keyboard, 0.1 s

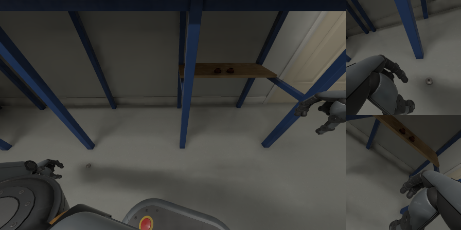R 444 261 263, 0 100 0, 9 0 100, 62, tips 17 7 124, 27 86 125, 6 86 125, -13 40 67. L -597 625 248, 21 97 10, 58 -4 -81, 23, tips 17 -19 123, 26 -73 125, 6 -44 75, -13 -40 67. Base. Head 15 42. Camera 785, 0 67 74, 100 0 0

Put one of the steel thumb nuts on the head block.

R> f2 L> f2
